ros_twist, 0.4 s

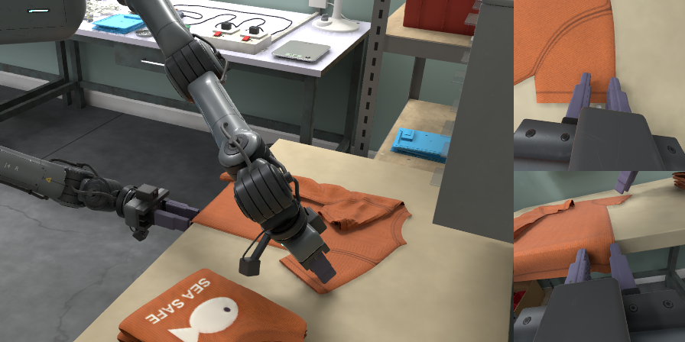R 400 275 738, 73 68 0, 68 -73 0, 29. L 678 421 782, -5 56 -83, 100 9 0, 24. Base. Camera 1323 11 1366, -81 36 -47, 39 92 4

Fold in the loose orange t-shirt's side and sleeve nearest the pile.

right_twist: {linear: {x: 0.002, y: 0.002, z: 0.000}, angular: {x: 0.00, y: 0.00, z: 0.00}}
right_gripper: {position: 0.028}
left_twist: {linear: {x: 0.000, y: 0.000, z: -0.003}, angular: {x: 0.00, y: 0.00, z: 0.00}}
left_gripper: {position: 0.024}
cmd_vel: {linear: {x: 0.000, y: 0.000}, angular: {z: 0.000}}
